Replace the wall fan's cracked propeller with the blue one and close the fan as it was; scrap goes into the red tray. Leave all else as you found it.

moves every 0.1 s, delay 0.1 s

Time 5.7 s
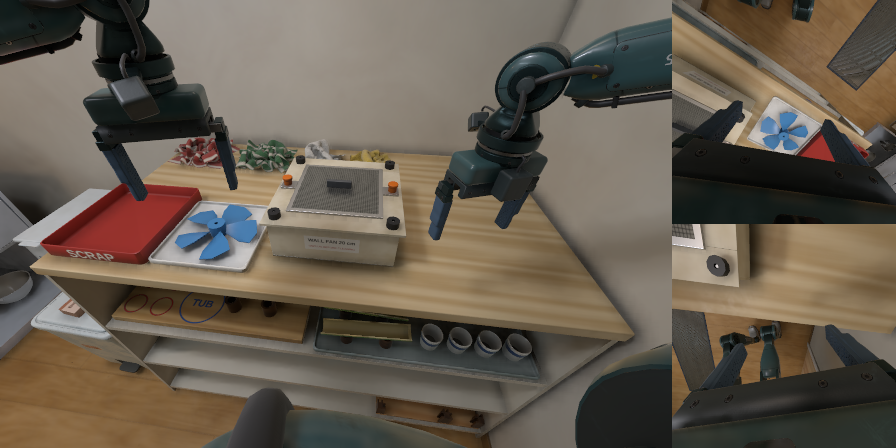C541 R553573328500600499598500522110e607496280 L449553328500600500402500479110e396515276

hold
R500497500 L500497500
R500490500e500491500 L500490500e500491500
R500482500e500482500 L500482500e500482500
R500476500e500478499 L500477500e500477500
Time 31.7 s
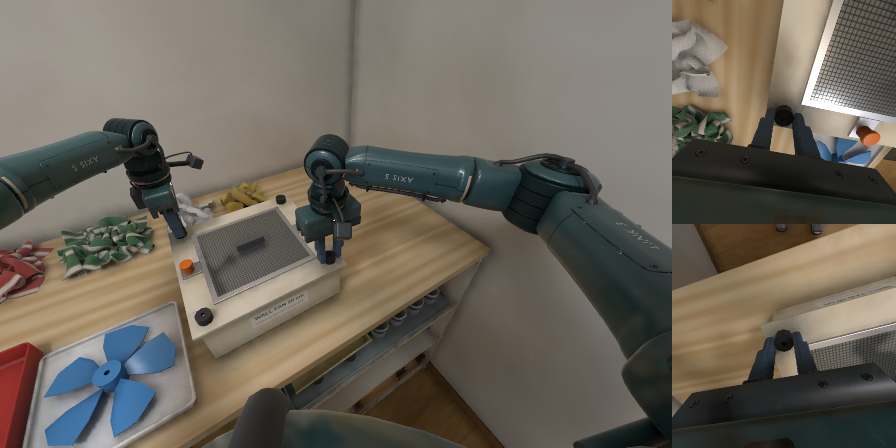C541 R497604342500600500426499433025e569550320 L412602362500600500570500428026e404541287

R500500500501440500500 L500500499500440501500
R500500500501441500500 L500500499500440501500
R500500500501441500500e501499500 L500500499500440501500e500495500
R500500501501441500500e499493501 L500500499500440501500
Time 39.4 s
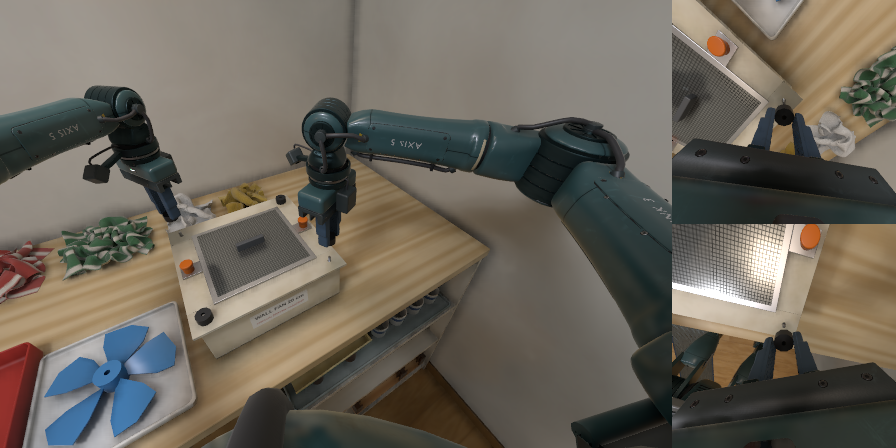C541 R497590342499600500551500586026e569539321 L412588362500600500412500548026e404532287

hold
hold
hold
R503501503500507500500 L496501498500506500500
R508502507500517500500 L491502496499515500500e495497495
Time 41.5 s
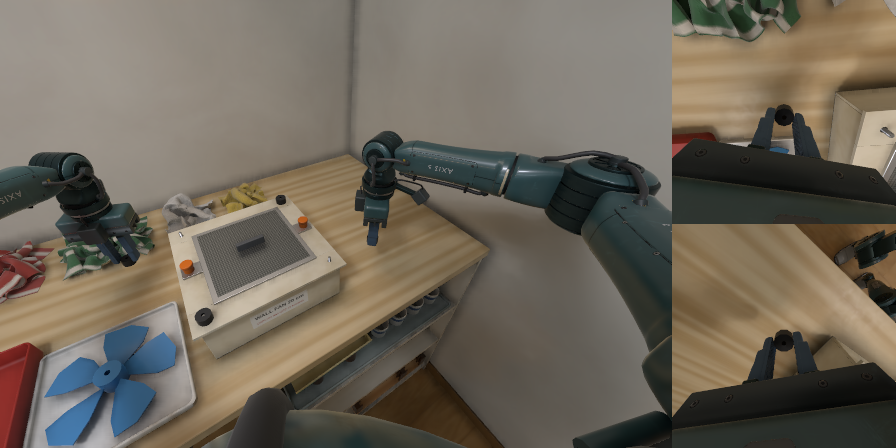C541 R521614362500600500468500405026e581550317 L386615350500600500599500512026e389546276

R500540499500524500500 L499536500500517500500
R500540500501512500500 L500532500500507500500
R500531500501505500500 L500523500500502500500
R500520500 L500514500
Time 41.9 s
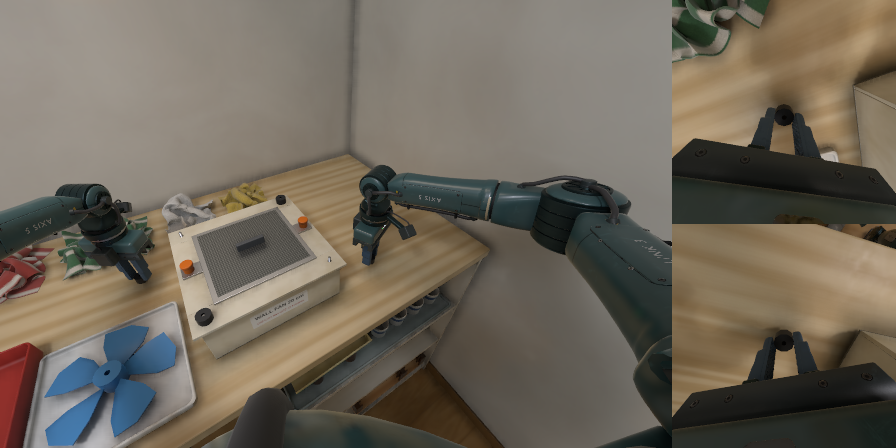C541 R521630362500600500446500416026e579558316 L385629350500600500600500496026e392553277

R500511500 L500508500
R500505500 L500504500
R500503500
hold
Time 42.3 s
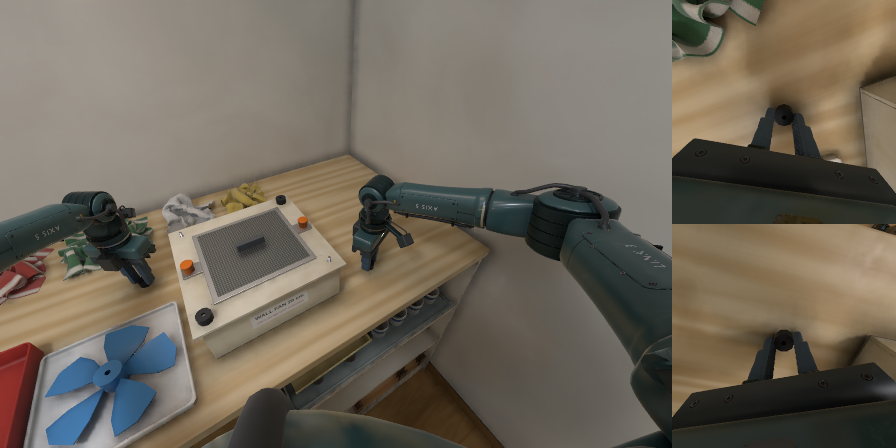C541 R521632362500600500446500416026e578559317 L385631350500600500600500496026e393554278

hold
R500503500499500500513 L500502500500500500513
hold
L500502500
hold
R500495500 L500495500
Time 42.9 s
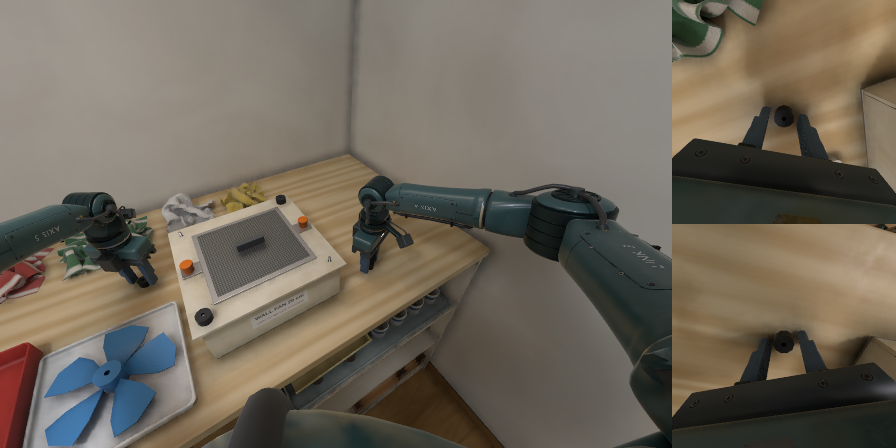C541 R521633362500600499446499416039e578560316 L386631350500600500600500496039e393555278

R500488500 L500489500
R500475500 L500477500
R500461500 L500463500
R500451500 L500453500
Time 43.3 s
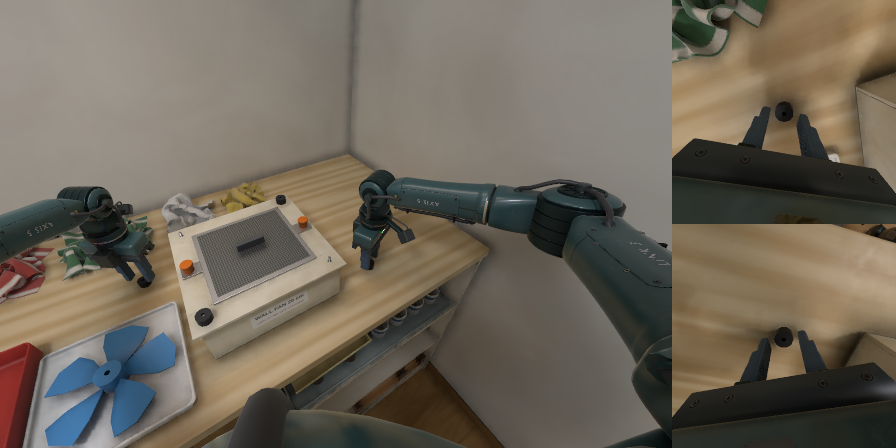C541 R521625362500600500446500416039e580555317 L386624350500600500600500496039e390549276

R501448500500500500500 L500449500
R500447500e502488501 L500449500e496473497
R500449500e501475502 L500451500
R500459500 L500460500
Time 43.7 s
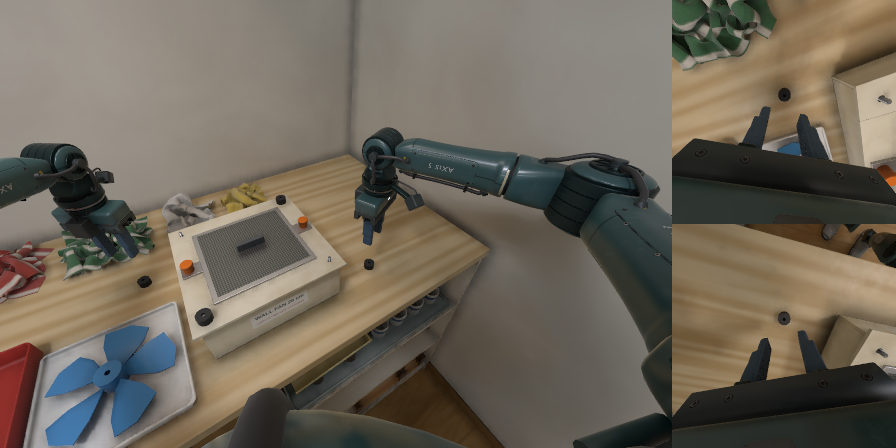C541 R521603362500600500446499416039e582546317 L386602350500600500600500496039e387539274

R500470500 L500473500
R500484500 L500484501
R500494500
L500499500
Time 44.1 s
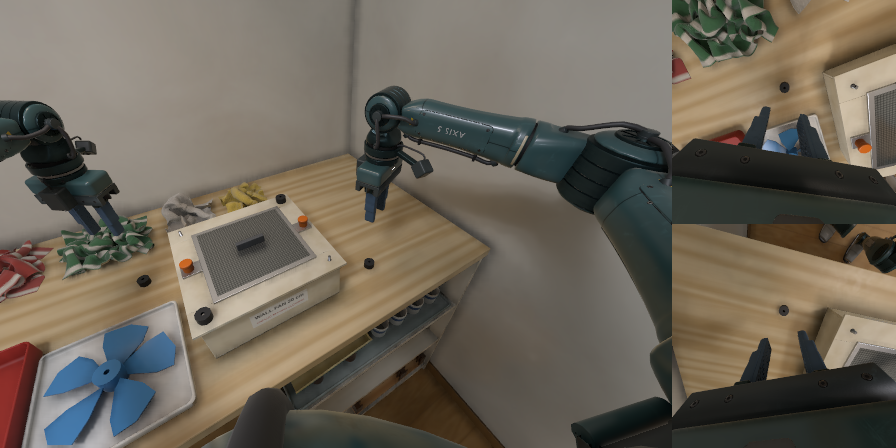C541 R521591362500600500446500416039e582540317 L386590350500600500600500496039e388535274

R500500500
hold
B500499502
B500496506
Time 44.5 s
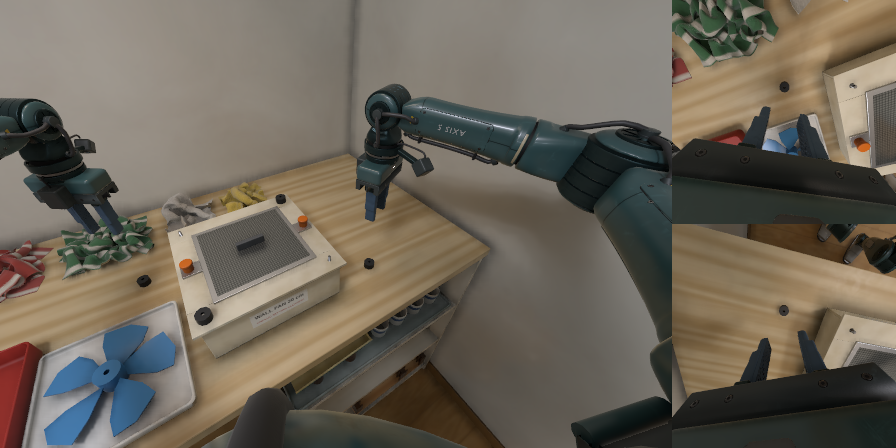C541 R521591362500600500446500416039e582540317 L386590350500600500600500495039e388535274

B500491511
B500487518
B500483524
B500479529
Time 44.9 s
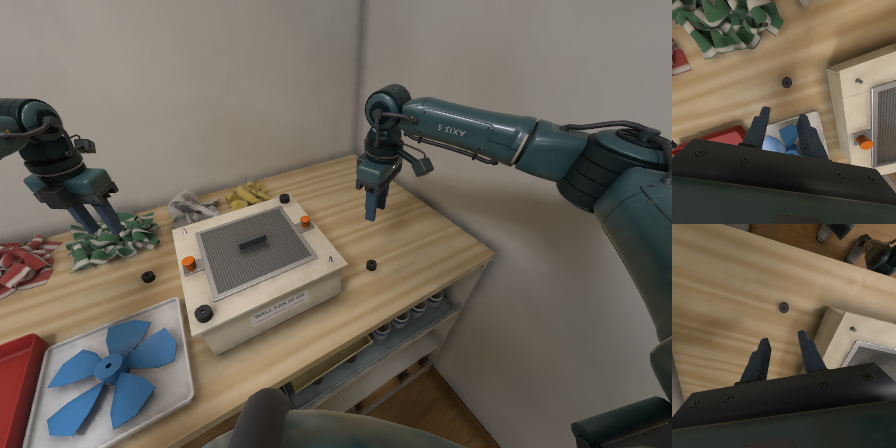C541 R521591362500600500446500416039e582540317 L386590350500600500600500496039e388535274

B500475534
B501472539
B501470543
B501467546
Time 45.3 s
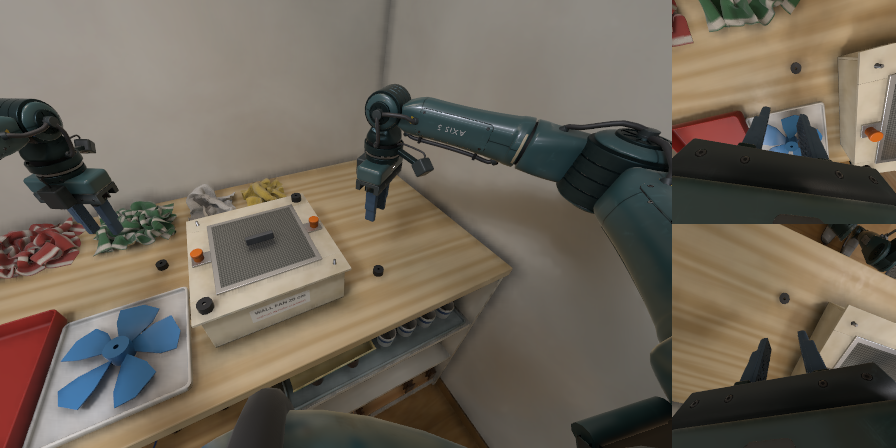C541 R521591362500600500446500416039e582540317 L386590350500600500600500496039e388535274

B501465549
B501464551
B501463552
B501463553
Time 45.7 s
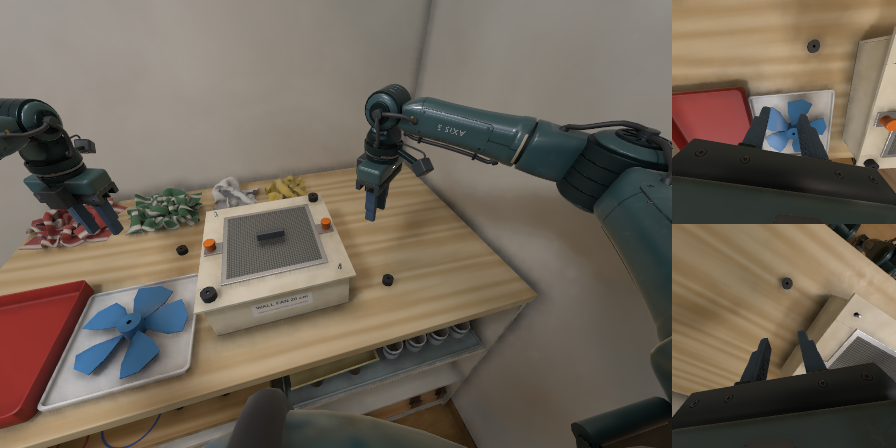C541 R521591362500600500446500416039e582540317 L386590350500600500600500496039e388535274

B502463553
B502463552
B501464550
B501467547
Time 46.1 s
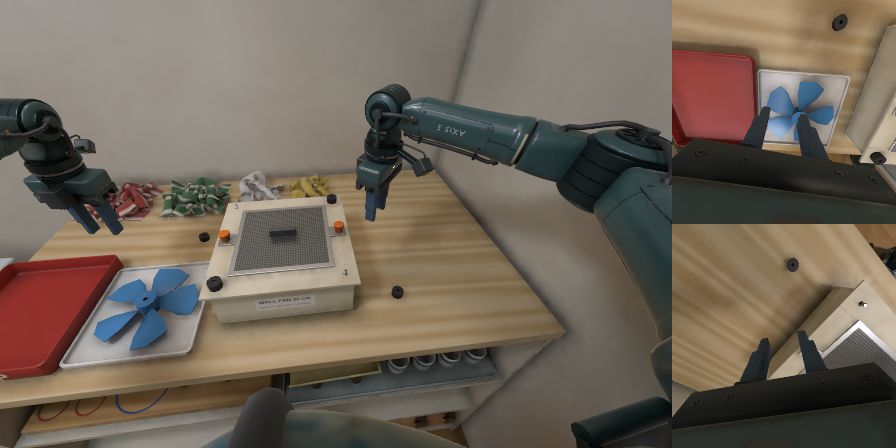C541 R521591362500600500446500416039e582540317 L386590350500600500600500496039e388535274

B501469544
B501471541
B500474537
B500478531
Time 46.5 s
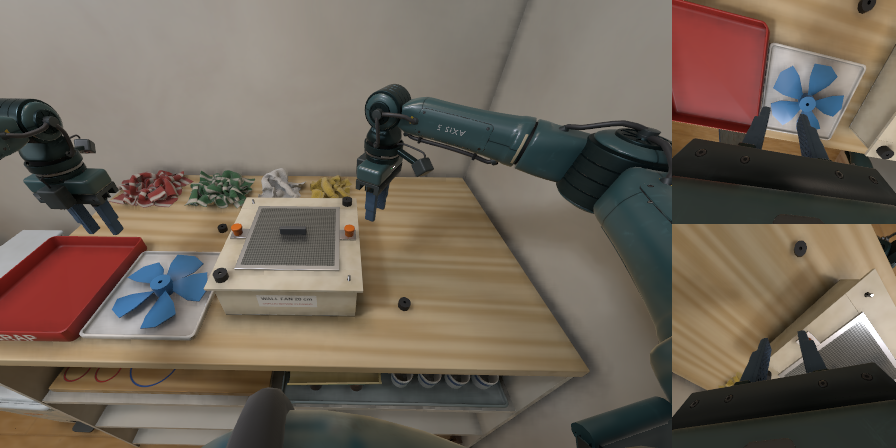C541 R521591362500600500446500416039e582540317 L385590350500600500600500496039e387535274

B500481526
B500485521
B500490515
B500494508
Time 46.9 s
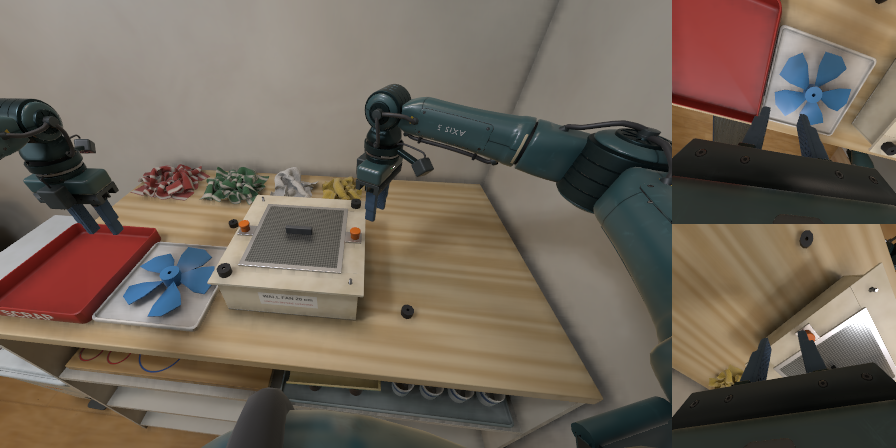C541 R521591362500600500446500416039e582540317 L385590350500600500600500496039e387535274

hold
hold
hold
hold
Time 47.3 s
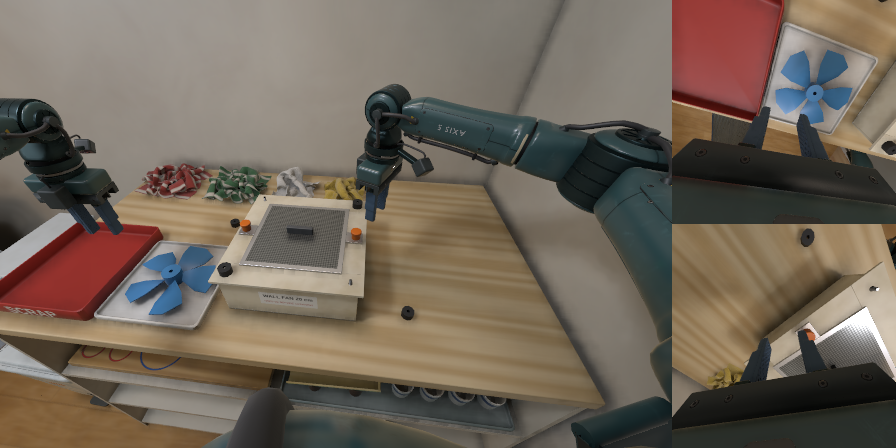C541 R521591362500600500446500416039e582540317 L386590350500600500600500496039e388535274

R500500502500507500503 L505500499500508500503
R499500505500516500500 L510499498500518500500
R497499508500528500500 L517498496500531500500
R496498510500539500500 L524498493500542500500
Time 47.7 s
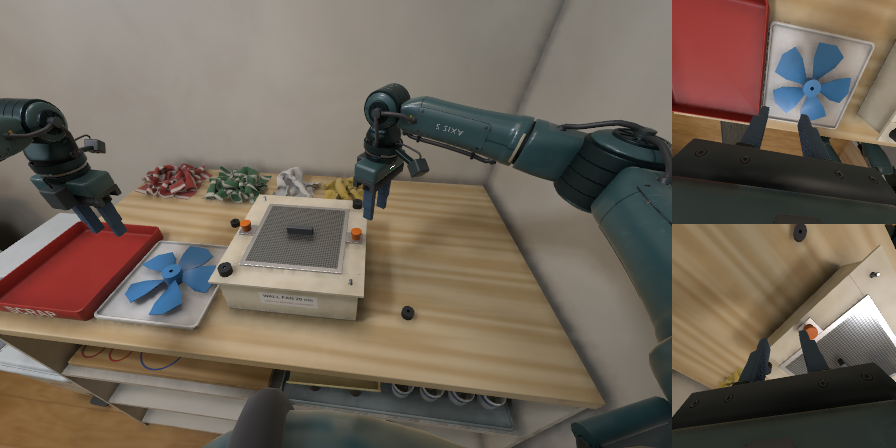C541 R521591364500600500428500431042e580540318 L390590349500600500595500469042e387534273

R496498512500545500500 L529499492499549500500
R496498513500548500500 L530498492499552500500
R496499514500549500500 L530498493499553500500
R496498514500548500500 L530498492500554499500
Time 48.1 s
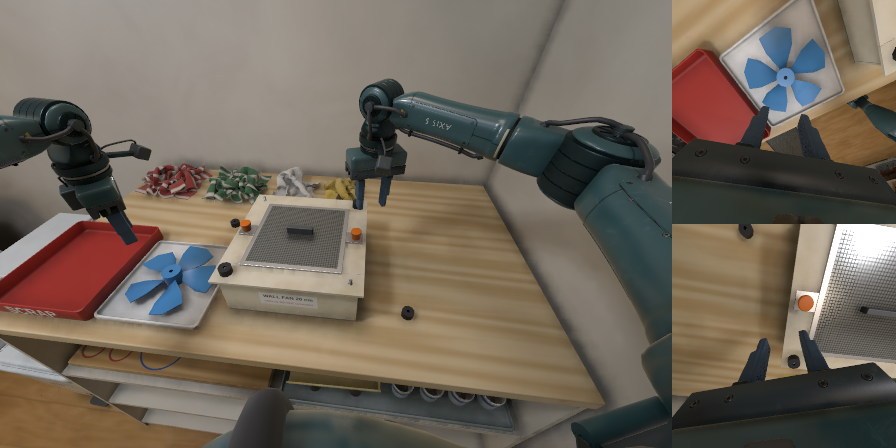C541 R519590370500600499400500495042e575540320 L403589345499600500547500412042e385534272

R496498513501548500500 L531498492499554499500
R496498513501549500500 L530498492499553500500e502496501
R496499514500549500500 L531498493499553500500
R496498513500549500500 L531498492499553500500
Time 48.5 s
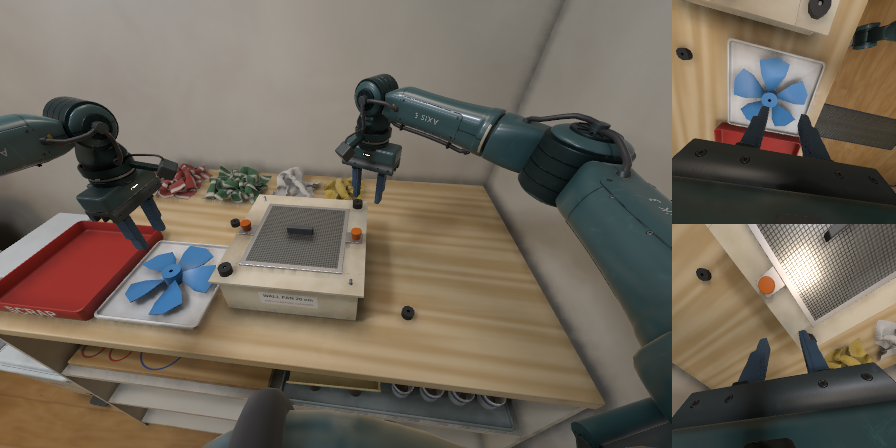C541 R517589376500600500422500563042e569540321 L416588342499600500468500405042e386533272

R496498513500549500500 L530499492499554499500
R496498513500548500500 L530498492500554499500
R496499513500548500500 L530498492500553500500
R496499513501549500500 L530498492499553500500
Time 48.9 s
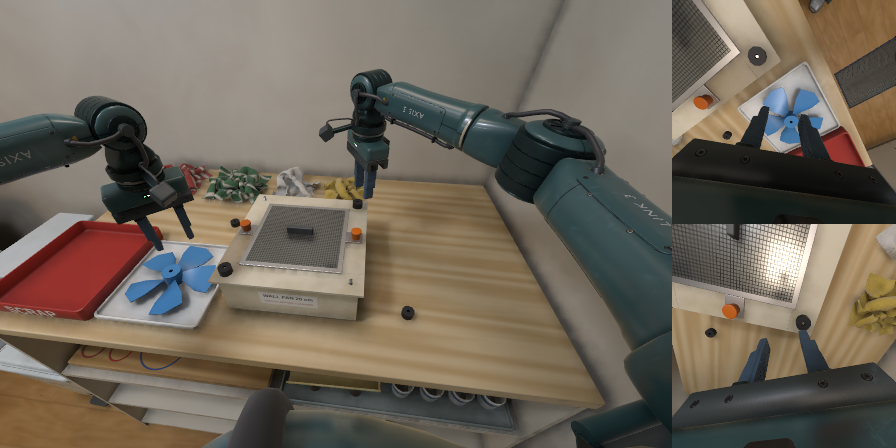C541 R516588381500600499485501599042e561539322 L429587338500600501409500458042e388534274

R496499513501548500500 L531498493499553500500
R497499513500546500500 L530499493500551500500e509497508
R497500511500539500500 L525500494500544500500
R498502508500529500500 L518501495499534500500
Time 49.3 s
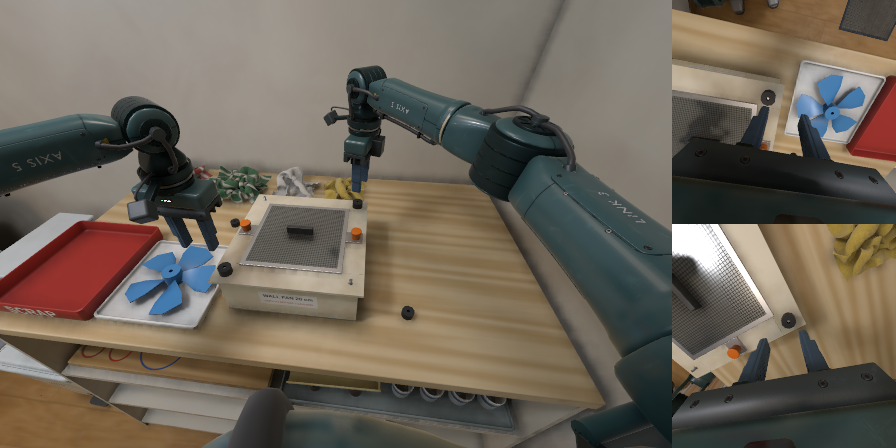C541 R514588387500600500550500587042e553538322 L442587335500600500405500531042e392533278

R499503504500517500500 L511503497499520500500
R500503502 L504503499500508500500
R500502501501501500500 L501502500
hold
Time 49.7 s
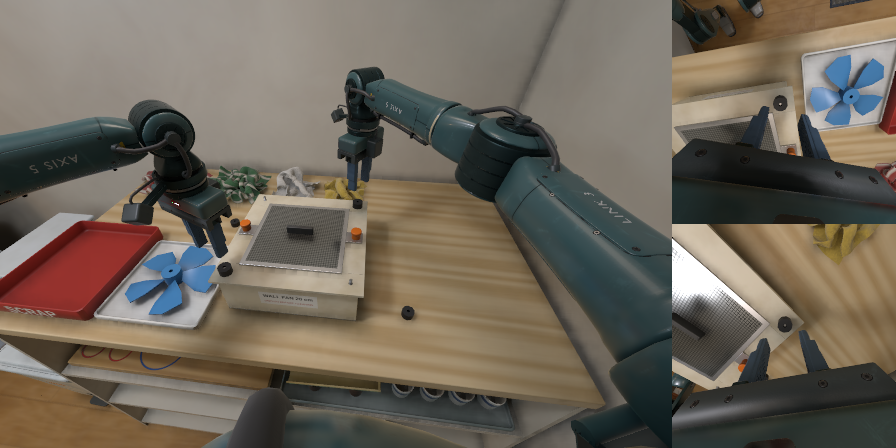C541 R514589388500600500563500578042e550539322 L445588334500600500413500549042e393534279

R500500500500500500500 L500500500
hold
hold
R500505500 L501505500
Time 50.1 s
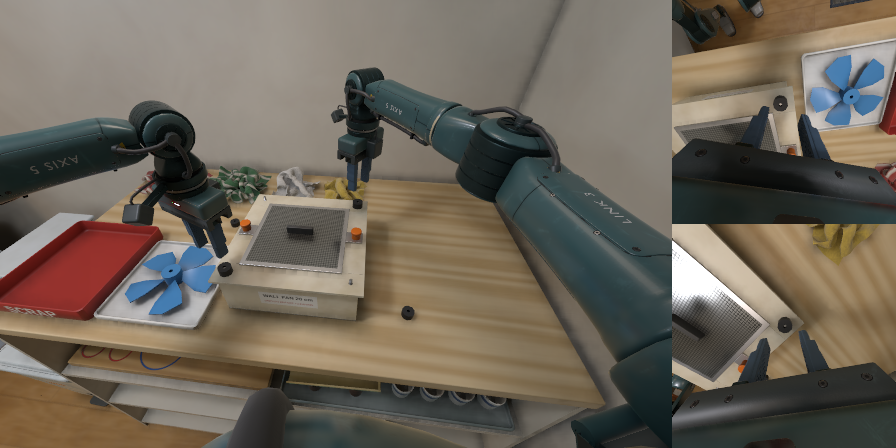C541 R514589388500600500563500578042e550539322 L445588334500600500412500548042e393534279

R500512500 L502511500
R501520500 L503519501
R501524501 L504525502
R501524501 L503524501500500499500
